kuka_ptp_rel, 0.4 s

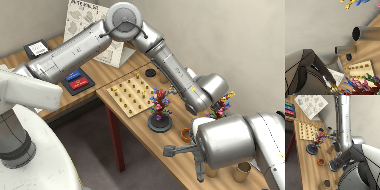R joints 81 95 -49 133 -71 64 -161, 388 -198 388, 0 0 -100, 71 70 0, 104, tips 9 -10 133, 25 112 135, 7 113 135, -11 113 131. L joints 113 19 -120 90 97 -103 97, 626 122 231, -42 65 -64, -83 -56 -3, 6, tips 16 -35 134, 17 -67 136, 7 -49 69, -11 -45 62. Torso joints 721. Base. Camera 69 -405 960, 43 56 -71, 77 -64 -3

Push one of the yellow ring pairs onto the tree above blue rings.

R: PTP_REL {A1 -0.02, A2 0.07, A3 0.01, A4 0.02, A5 0.04, A6 -0.04, A7 -0.04}
L: PTP_REL {A1 0.44, A2 -1.37, A3 -1.50, A4 1.92, A5 -1.21, A6 -1.14, A7 6.47}
L: GRIP(0.0)
